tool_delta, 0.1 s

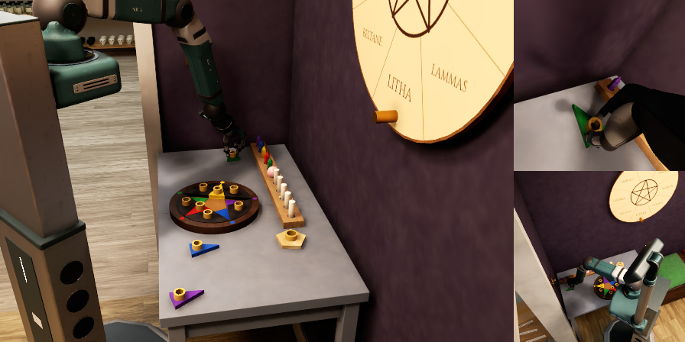R -81 755 1590, -14 98 11, 81 5 59, 12, tips 15 27 124, 15 65 125, 6 44 67. Base. Camera 782, 0 46 89, 100 -1 0

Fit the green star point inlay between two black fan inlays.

R501500500502480471488t500508498i501493498m500500498 B500500500
